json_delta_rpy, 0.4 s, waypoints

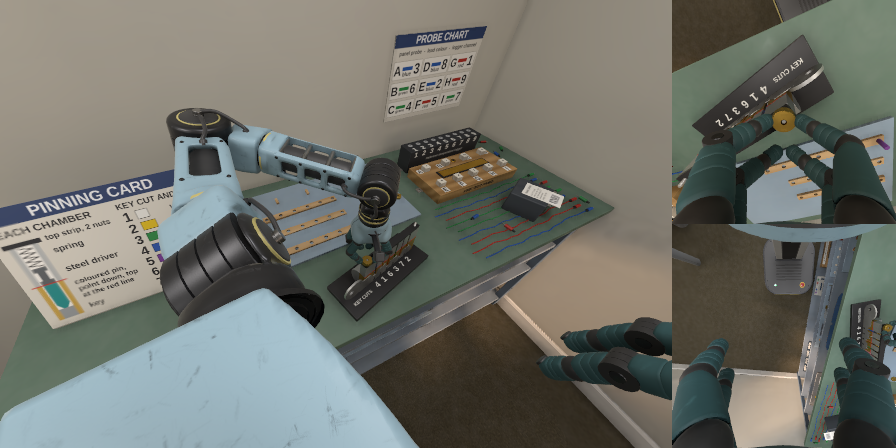R 282 -43 406, 0 0 -100, 0 100 0, 112, tips 19 -66 131, 19 66 131, -19 66 131, -19 -66 131. L 335 333 141, 4 7 -100, -89 45 0, 20, tips 19 18 131, 19 -18 131, -19 -9 128, -19 10 128. Base. Head 59 47. Camera 93 70 618, 35 58 -73, 86 -51 0

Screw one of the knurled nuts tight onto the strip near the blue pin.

{"right": {"position": {"x": -0.1, "y": -0.1, "z": 0.1}}, "left": {"position": {"x": 1.0, "y": -0.4, "z": 0.2}, "rotation": {"roll": 0.1, "pitch": 0.0, "yaw": -4.2}, "grip": 0.19, "thumb": {"thumb_x": 0.2, "thumb_y": 2.0, "thumb_z": 0.0}, "index": {"index_x": 0.0, "index_y": -1.9, "index_z": -0.2}, "middle": {"middle_x": 0.0, "middle_y": 0.5, "middle_z": -1.1}, "ring": {"ring_x": 0.0, "ring_y": -0.5, "ring_z": -1.1}}, "base": {"forward": 0.2, "left": -0.1, "turn_left": 0.0}}
